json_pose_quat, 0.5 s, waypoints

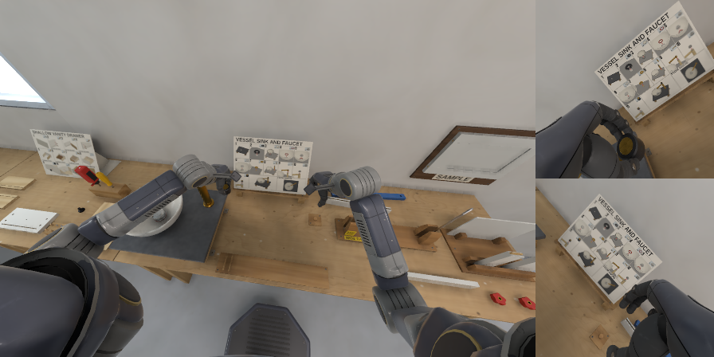R 499 -117 1154, 0 0 -100, 96 28 0, 54, tips 15 12 124, 24 82 125, 7 81 125, -10 40 66, -22 39 59. L 503 224 1143, 0 -1 -100, -100 -2 0, 29, tips 15 -24 124, 24 -69 126, 6 -68 125, -10 -43 56, -22 -42 51. Base. Camera 111 10 1679, 65 8 -76, 13 -99 0
{"right": {"position": [0.499, -0.117, 1.154], "rotation": [0.000, 0.599, 0.801, 0.002], "gripper": 0.054, "thumb": [0.015, 0.012, 0.124], "index": [0.024, 0.082, 0.125], "middle": [0.007, 0.081, 0.125], "ring": [-0.010, 0.040, 0.066], "little": [-0.022, 0.039, 0.059]}, "left": {"position": [0.503, 0.224, 1.143], "rotation": [0.002, 0.715, -0.699, 0.002], "gripper": 0.029, "thumb": [0.015, -0.024, 0.124], "index": [0.024, -0.069, 0.126], "middle": [0.006, -0.068, 0.125], "ring": [-0.010, -0.043, 0.056], "little": [-0.022, -0.042, 0.051]}, "base": [0.000, 0.000, 0.000]}

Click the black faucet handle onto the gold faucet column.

{"right": {"rotation": [0.000, 0.599, 0.801, 0.001], "thumb": [0.015, 0.012, 0.125], "index": [0.024, 0.081, 0.125], "middle": [0.007, 0.082, 0.125], "little": [-0.021, 0.039, 0.058]}, "left": {"position": [0.594, 0.399, 1.154], "rotation": [0.001, 0.813, -0.582, 0.002], "gripper": 0.015, "thumb": [0.019, -0.059, 0.111], "index": [0.021, -0.049, 0.120], "middle": [0.006, -0.053, 0.119], "ring": [-0.011, -0.042, 0.056], "little": [-0.021, -0.042, 0.052]}}
